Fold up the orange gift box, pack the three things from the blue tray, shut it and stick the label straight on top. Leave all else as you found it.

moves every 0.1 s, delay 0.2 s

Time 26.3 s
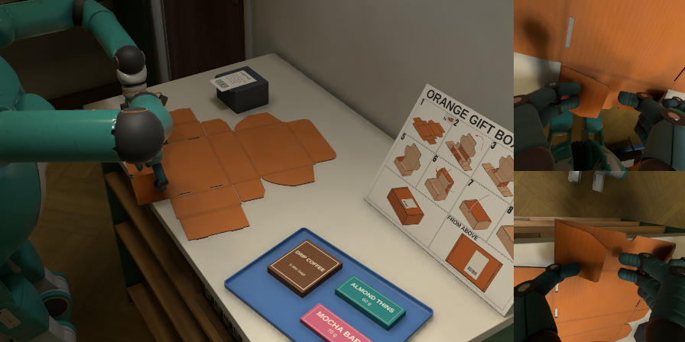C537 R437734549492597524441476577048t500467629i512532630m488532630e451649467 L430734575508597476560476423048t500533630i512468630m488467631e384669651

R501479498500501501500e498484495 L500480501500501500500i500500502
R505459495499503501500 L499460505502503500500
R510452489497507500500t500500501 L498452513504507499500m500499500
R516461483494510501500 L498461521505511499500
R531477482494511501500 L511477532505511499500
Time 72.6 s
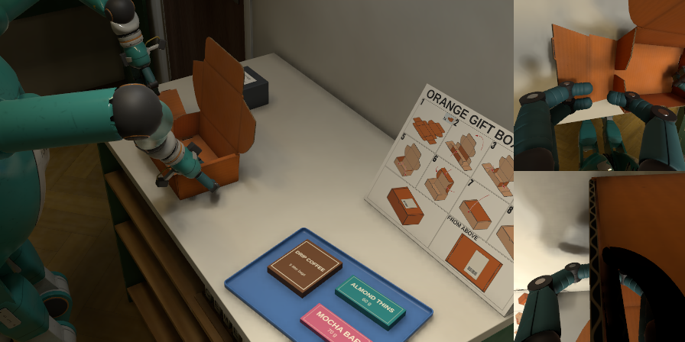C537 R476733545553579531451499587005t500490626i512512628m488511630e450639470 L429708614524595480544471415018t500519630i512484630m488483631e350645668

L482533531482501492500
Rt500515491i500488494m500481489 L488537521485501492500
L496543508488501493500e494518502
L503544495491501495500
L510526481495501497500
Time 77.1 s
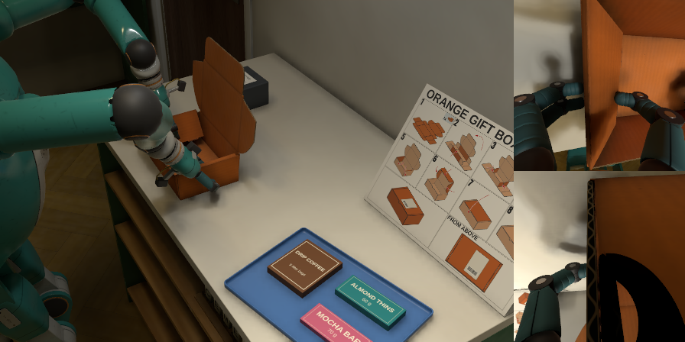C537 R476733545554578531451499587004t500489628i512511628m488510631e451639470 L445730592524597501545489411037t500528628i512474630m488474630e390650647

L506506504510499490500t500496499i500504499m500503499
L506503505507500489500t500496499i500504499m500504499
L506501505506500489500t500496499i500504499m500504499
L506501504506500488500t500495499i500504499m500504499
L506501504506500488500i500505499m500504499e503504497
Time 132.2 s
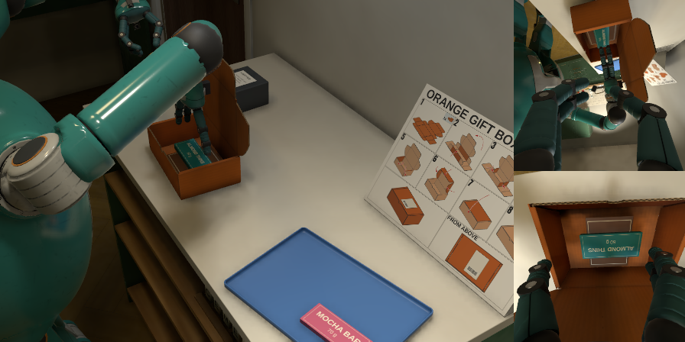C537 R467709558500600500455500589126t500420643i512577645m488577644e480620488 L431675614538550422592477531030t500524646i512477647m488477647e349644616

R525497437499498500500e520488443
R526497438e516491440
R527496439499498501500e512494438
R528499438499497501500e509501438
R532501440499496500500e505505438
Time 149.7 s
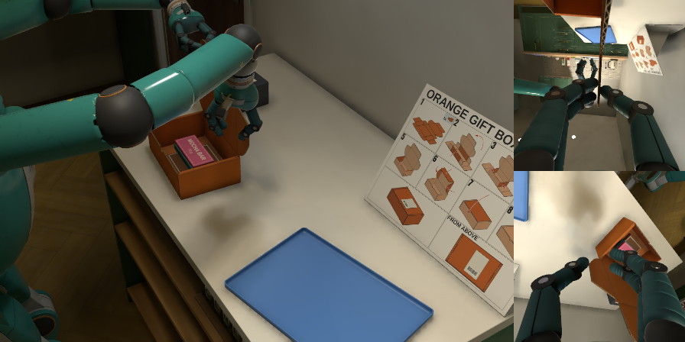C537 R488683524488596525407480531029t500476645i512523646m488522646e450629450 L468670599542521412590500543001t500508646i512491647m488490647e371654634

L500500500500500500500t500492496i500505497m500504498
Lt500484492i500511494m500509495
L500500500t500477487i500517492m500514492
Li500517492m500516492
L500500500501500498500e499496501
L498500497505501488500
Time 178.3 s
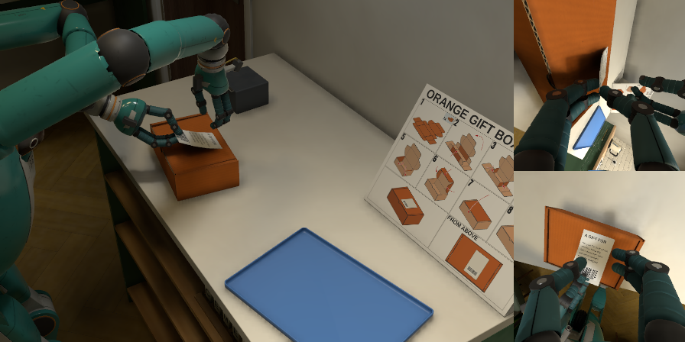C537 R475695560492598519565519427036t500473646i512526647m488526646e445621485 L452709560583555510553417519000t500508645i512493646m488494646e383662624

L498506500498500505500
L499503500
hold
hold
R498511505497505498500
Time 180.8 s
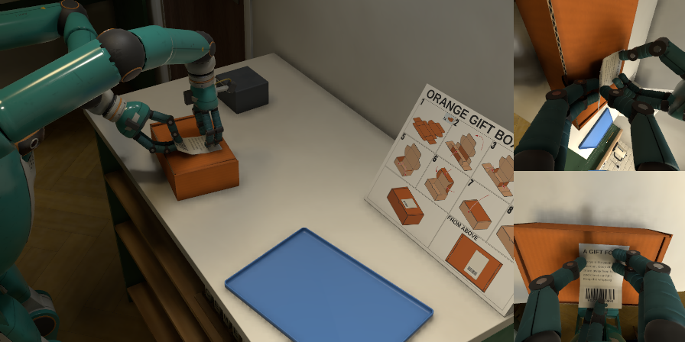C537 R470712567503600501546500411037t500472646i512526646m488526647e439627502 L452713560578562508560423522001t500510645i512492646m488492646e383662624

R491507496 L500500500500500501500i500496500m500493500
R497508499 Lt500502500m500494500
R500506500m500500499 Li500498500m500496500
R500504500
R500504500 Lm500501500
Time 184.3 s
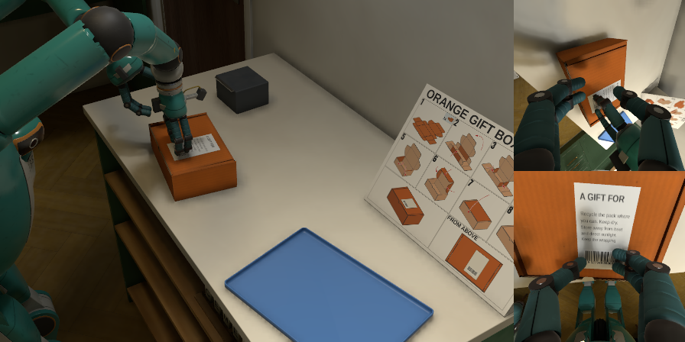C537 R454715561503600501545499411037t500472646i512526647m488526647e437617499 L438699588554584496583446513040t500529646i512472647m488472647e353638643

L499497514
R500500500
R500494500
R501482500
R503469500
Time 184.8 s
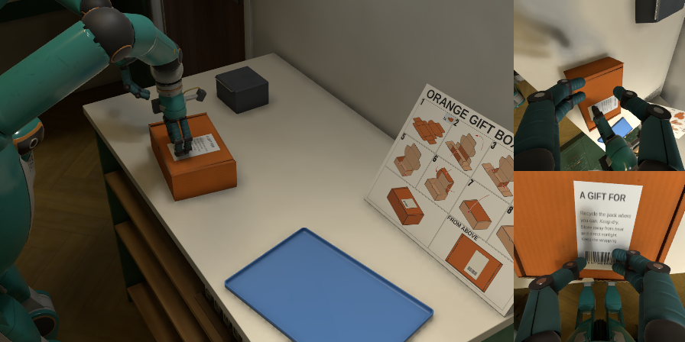C537 R454714561503600501545499411037t500473646i512526647m488526647e437617498 L437696597550587495586451515040t500529646i512472647m488472647e348637644

R507466494502497501500
R512471484504492501500e504485472
R516479472505488501500e508487460
R518483463507484502500e513493448
R519488457508482503500e515500441
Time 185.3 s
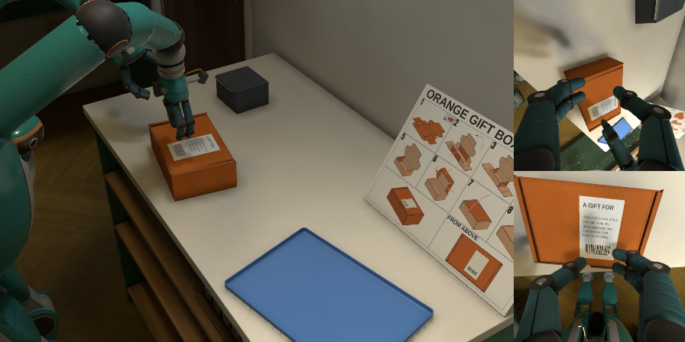C537 R457699556502600505552503414037t500472646i512526647m488526647e438609485 L437696597550586495586451515040t500529646i512472647m488472647e348636644

R520487456509482502500e511503439
R520487457509482502500e508509440
R520487458509482502500e504512445
R515492466507486502500
R507496484503493501500
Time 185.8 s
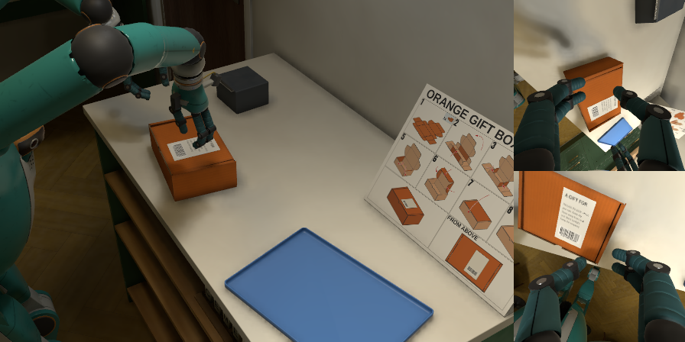C537 R468692533494598521576518438037t500472646i512526647m488526647e444612453 L437696597550586495586451515040t500529646i512472647m488472647e348637644

hold
R500500502
hold
R500500500500500500500
hold
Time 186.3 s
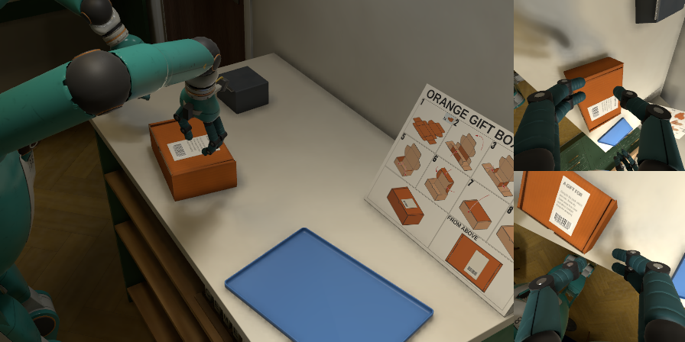C537 R471690527491597524581521446037t500473646i512526647m488526647e444613449 L437696598550587495586451515040t500529646i512472647m488472647e348637644

hold
hold
hold
hold
hold
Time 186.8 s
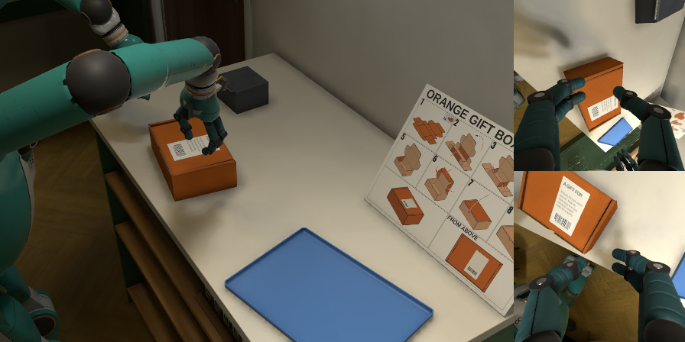C537 R471690527491597524581521446037t500473646i512526647m488526647e444613449 L437696597550587495586451515040t500529646i512472647m488472647e348637644

hold
hold
hold
hold
hold
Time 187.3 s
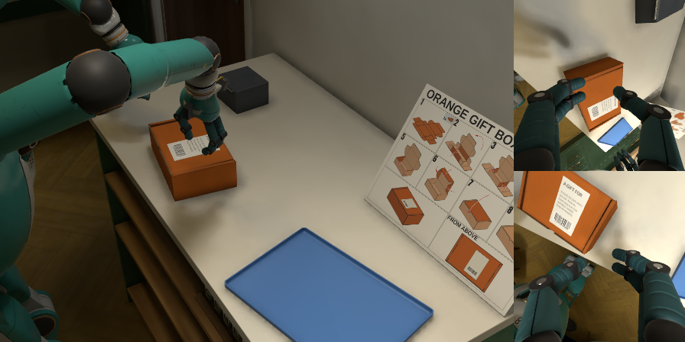C537 R471690527491597524581521446037t500473646i512526647m488526647e444613449 L437696597550587495586451515040t500529646i512472647m488472647e348637644

done
